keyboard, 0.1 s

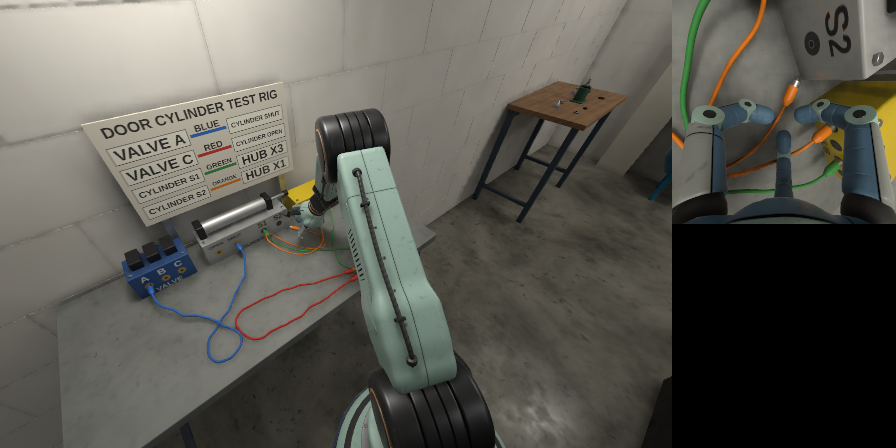R -120 669 713, -41 85 35, 25 -26 93, 26, tips 0 -21 132, 18 11 132, -19 10 132. Base. Camera 704, 0 68 73, 100 0 0

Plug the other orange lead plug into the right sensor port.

> a3 f6 w5 e1
